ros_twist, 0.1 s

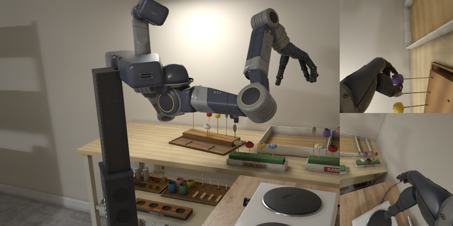R 487 -293 494, 1 1 -100, 100 -8 1, 96, tips 15 -12 123, 21 106 124, 4 106 125, -13 107 122, -28 104 102. L 633 448 169, 9 75 -66, -99 -2 -16, 15, tips 15 -26 124, 15 -69 125, 7 -44 64, -9 -41 58, -21 -41 52. Base. Camera -287 -1393 743, 27 93 -25, 95 -30 -7

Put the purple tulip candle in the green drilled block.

right_twist: {linear: {x: 0.000, y: 0.000, z: 0.000}, angular: {x: 0.00, y: 0.00, z: 0.00}}
right_gripper: {position: 0.096}
right_thumb: {thumb_x: 0.000, thumb_y: 0.000, thumb_z: 0.000}
right_index: {index_x: 0.000, index_y: 0.000, index_z: 0.000}
right_middle: {middle_x: 0.000, middle_y: 0.000, middle_z: 0.000}
right_ring: {ring_x: 0.000, ring_y: 0.000, ring_z: 0.000}
right_little: {little_x: 0.000, little_y: 0.000, little_z: 0.000}
left_twist: {linear: {x: -0.005, y: -0.010, z: 0.114}, angular: {x: 0.00, y: -0.03, z: 0.00}}
left_gripper: {position: 0.000}
left_thumb: {thumb_x: 0.000, thumb_y: 0.000, thumb_z: 0.000}
left_index: {index_x: 0.000, index_y: 0.000, index_z: 0.000}
left_middle: {middle_x: 0.000, middle_y: 0.000, middle_z: 0.000}
left_ring: {ring_x: 0.000, ring_y: 0.000, ring_z: 0.000}
left_little: {little_x: 0.000, little_y: 0.000, little_z: 0.000}
cmd_vel: {linear: {x: 0.000, y: 0.000}, angular: {z: 0.00}}
